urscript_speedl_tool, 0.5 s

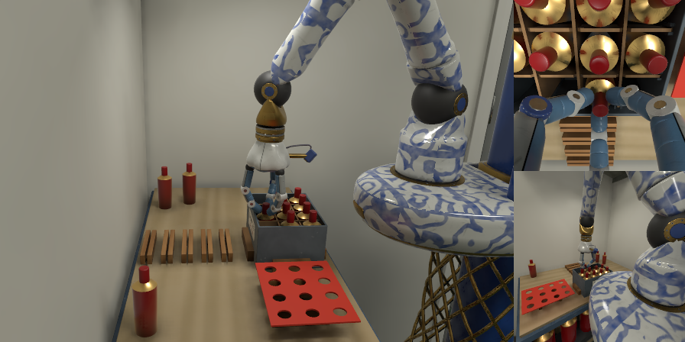R 35 361 875, 0 100 0, -38 0 -92, 15, tips 0 -15 146, 14 8 146, -14 8 146. Base. Camera 485, 1 31 95, 100 -4 0

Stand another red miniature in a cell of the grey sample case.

speedl(in_tool([-0.034, -0.019, -0.070, 0.00, 0.00, 0.00]), a=5)
rq_move(204)
set_thumb([0.000, -0.011, 0.001])
set_index([0.008, 0.005, 0.001])
set_middle([-0.009, 0.005, 0.001])
set_base([0.000, 0.000, 0.000])
